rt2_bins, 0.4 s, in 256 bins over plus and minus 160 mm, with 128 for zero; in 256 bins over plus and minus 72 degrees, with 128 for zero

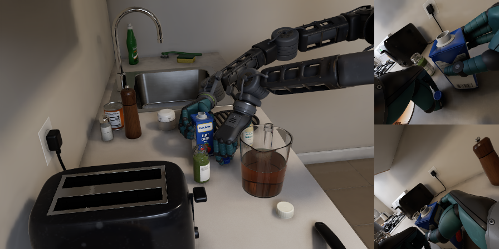R 736 121 85, -15 95 -28, 99 17 3, 48, tips 19 11 124, 22 74 125, 4 74 125, -12 74 123. L 673 180 15, 0 -1 -100, -76 -65 1, 12, tips 14 -29 124, 16 -65 125, 7 -45 62, -11 -43 56. Camera 841 946 525, -7 -89 -45, -99 10 -5

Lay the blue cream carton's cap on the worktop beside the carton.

0 128 127 130 128 128 128 75 128 106 130 128 147 130 127 144 129 128 141 127 128 128 156 128 128 128 191 128 142 129 127 115 129 128 128 131 128 129 130
